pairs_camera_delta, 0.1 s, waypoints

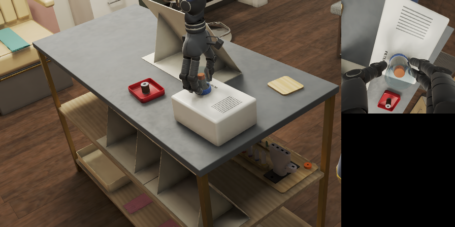R 98 -100 1402, 13 82 55, -58 51 -63, 56, tips 0 -40 176, 15 39 178, -15 39 178. Base. Camera 844, -14 -82 -55

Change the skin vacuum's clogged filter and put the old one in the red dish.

position x=-1 y=+0 z=+0 rotation rx=-5.5 ry=-34.5 rz=-23.1 grip=+1 thumb thumb_x=+0 thumb_y=+0 thumb_z=+0 index index_x=+0 index_y=+0 index_z=+0 middle middle_x=+0 middle_y=+0 middle_z=+0 | base forward=+0 left=+0 turn_left=+0.0
